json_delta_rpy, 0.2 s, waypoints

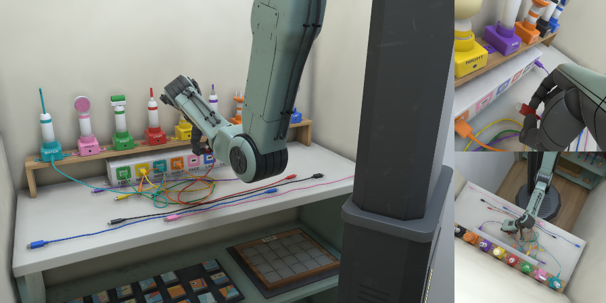R 489 -302 93, 17 -5 -98, -31 -95 -1, 1, tips 22 42 127, 25 71 131, 8 54 76, -14 52 67. Base. Camera -204 632 533, 52 -78 -35, -84 -55 -2

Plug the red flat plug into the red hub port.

{"arm": {"position": {"x": -17.1, "y": -39.3, "z": -20.5}, "rotation": {"roll": -0.1, "pitch": 2.0, "yaw": -6.7}, "grip": 0.00, "thumb": {"thumb_x": 3.0, "thumb_y": 22.3, "thumb_z": -11.6}, "index": {"index_x": 4.5, "index_y": -23.1, "index_z": -15.1}, "middle": {"middle_x": 0.0, "middle_y": -0.3, "middle_z": -0.4}, "ring": {"ring_x": 0.0, "ring_y": -0.1, "ring_z": 0.3}}}
